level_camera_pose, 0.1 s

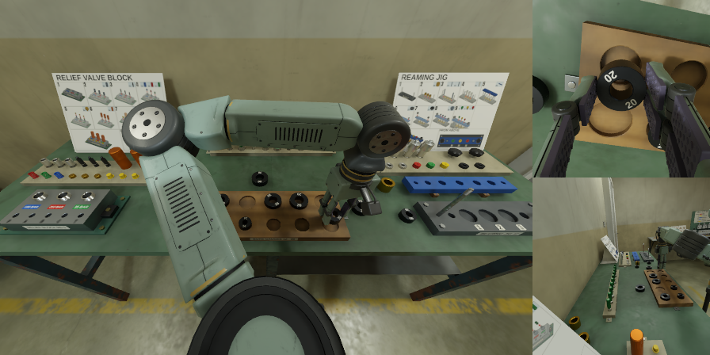R 180 398 257, 0 100 1, -98 0 -18, 43. Base. Head 0 46. Camera 475, 0 72 69, 100 0 0
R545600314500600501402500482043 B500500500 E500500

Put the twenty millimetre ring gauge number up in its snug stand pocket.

R545602313500600500402500481034
